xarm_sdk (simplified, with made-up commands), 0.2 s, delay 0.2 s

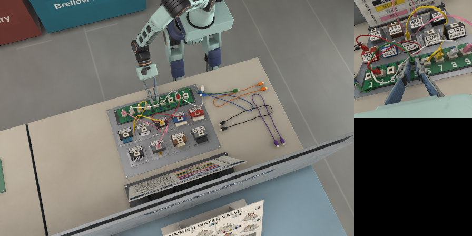R 349 -369 61, 75 -2 -66, -2 -100 0, 15. Base. Camera 1022 -540 1550, -33 15 -93, 34 94 3
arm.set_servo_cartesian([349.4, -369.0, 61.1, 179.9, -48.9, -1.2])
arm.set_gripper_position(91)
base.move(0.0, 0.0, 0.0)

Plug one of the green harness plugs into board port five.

arm.set_servo_cartesian([347.8, -367.8, 49.1, 180.2, -47.8, -1.5])
arm.set_gripper_position(3)
base.move(0.0, -0.1, 0.0)
